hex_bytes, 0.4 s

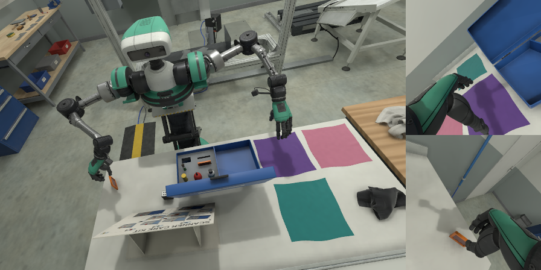R -620 806 417, 0 100 0, -82 0 -58, 24, tips 15 27 124, 21 66 126, 4 66 126, -12 67 122, -28 69 109. L 248 733 578, 0 100 0, -13 0 99, 96, tips 15 12 123, 21 -106 124, 4 -106 125, -13 -107 122, -28 -104 102. Base. Camera 1781, -11 78 61, 99 14 0

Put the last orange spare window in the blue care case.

7F781892F7EB80280BBE6800800800800800800800800800800800800800800800800800800800800800000800800800800800800800800800800800800800800800800800800
